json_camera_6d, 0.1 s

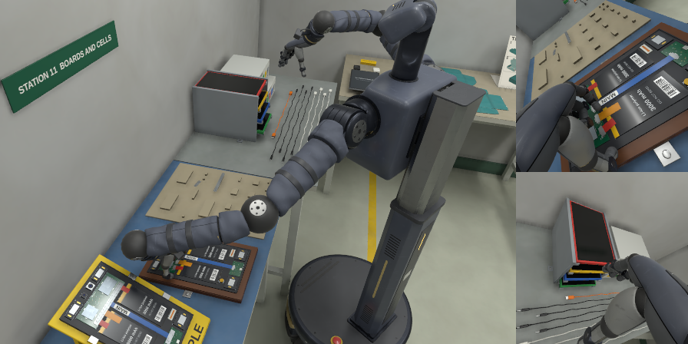R 129 -390 1468, -4 79 61, -67 -47 57, 96, tips 15 -12 123, 21 106 124, 4 106 125, -13 107 122, -28 104 102. L -238 276 1142, 8 80 59, -29 58 -76, 40, tips 14 -9 118, 15 -85 119, 6 -43 74, -10 -40 65, -22 -39 60. Base. Camera 957, 5 -79 -61
{"right": {"position": [0.129, -0.390, 1.468], "rotation": [-0.739, 0.383, -0.553, -0.672, -0.475, 0.569], "gripper": 0.096, "thumb": [0.015, -0.012, 0.123], "index": [0.021, 0.106, 0.124], "middle": [0.004, 0.106, 0.125], "ring": [-0.013, 0.107, 0.122], "little": [-0.028, 0.104, 0.102]}, "left": {"position": [-0.238, 0.276, 1.142], "rotation": [0.954, 0.111, -0.277, -0.288, 0.583, -0.759], "gripper": 0.040, "thumb": [0.014, -0.009, 0.118], "index": [0.015, -0.085, 0.119], "middle": [0.006, -0.043, 0.074], "ring": [-0.010, -0.040, 0.065], "little": [-0.022, -0.039, 0.060]}, "base": [0.000, 0.000, 0.000]}

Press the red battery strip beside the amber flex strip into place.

{"right": {"position": [0.129, -0.390, 1.468], "rotation": [-0.739, 0.383, -0.553, -0.672, -0.475, 0.569], "gripper": 0.096, "thumb": [0.015, -0.012, 0.123], "index": [0.021, 0.106, 0.124], "middle": [0.004, 0.106, 0.125], "ring": [-0.013, 0.107, 0.122], "little": [-0.028, 0.104, 0.102]}, "left": {"position": [-0.237, 0.277, 1.139], "rotation": [0.959, 0.117, -0.258, -0.278, 0.566, -0.776], "gripper": 0.043, "thumb": [0.014, -0.007, 0.119], "index": [0.015, -0.087, 0.120], "middle": [0.006, -0.043, 0.074], "ring": [-0.010, -0.040, 0.065], "little": [-0.022, -0.039, 0.060]}, "base": [0.000, 0.000, 0.000]}
